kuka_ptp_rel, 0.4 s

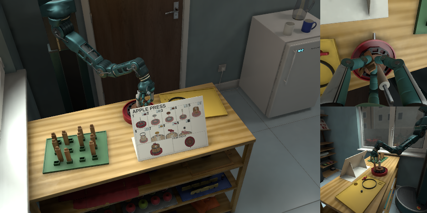R joints -40 49 72 -5 -86 167, 545 342 142, 8 -21 -97, -67 -73 10, 11, tips 0 -14 153, 10 6 151, -14 8 153. Torso joints 631. Base. Camera 1909 -59 1344, -71 26 -65, 35 94 -1

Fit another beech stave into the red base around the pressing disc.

PTP_REL {A1 0.07, A2 -0.31, A3 -0.21, A4 0.04, A5 0.50, A6 -0.02}
GRIP(0.0)
